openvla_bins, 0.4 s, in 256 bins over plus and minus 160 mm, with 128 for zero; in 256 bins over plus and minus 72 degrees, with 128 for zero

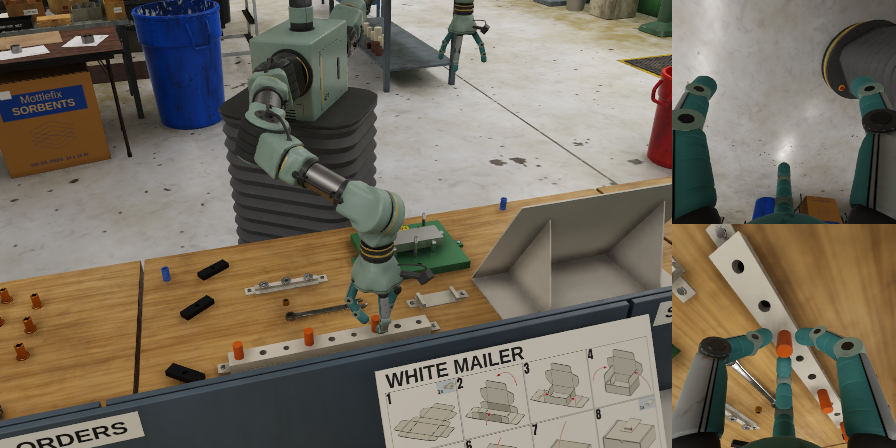R 77 181 1120, 3 85 52, -72 38 -58, 29, tips 0 -23 147, 20 11 147, -19 11 146. L 409 -540 1937, 3 85 52, -35 49 -80, 142, tips 0 82 147, 71 -41 147, -71 -41 147. Base. Camera 788, -3 -86 -52

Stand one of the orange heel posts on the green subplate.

128 128 128 128 128 128 35 128 132 128 124 126 128 131 126 128 128 128 128 128 128 128 255 128 128 128 128 128 128 128 128 128 128 128 128
